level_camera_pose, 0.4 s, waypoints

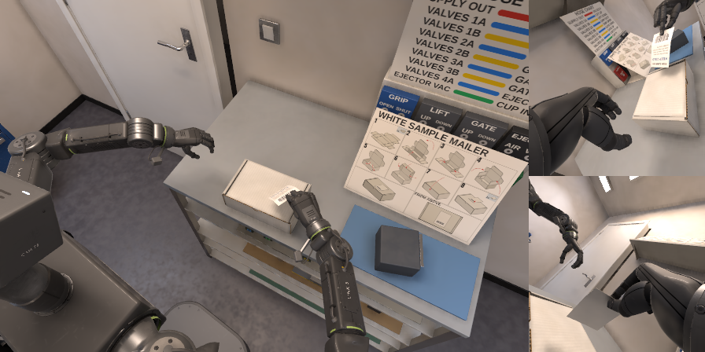R 28 807 452, -38 57 73, -26 -82 51, 0, tips 13 33 104, 14 42 105, 6 38 53, -8 35 47, -18 35 43. L -229 818 624, 30 95 9, -91 31 -27, 36, tips 13 -15 105, 18 -63 105, 3 -63 105, -11 -64 102, -23 -66 91. Base. Camera 1838, -4 84 55, 100 5 0
R507702363462557573474418551000t500500500i500500500m500500500r500500500l500500500 L443704406530595509409531473036t500500500i500500500m500500500r500500500l500500500 B500500500

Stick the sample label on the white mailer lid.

R496704377507557582505418557000t502509497i501493498r500499501l501499501 Lm500501500
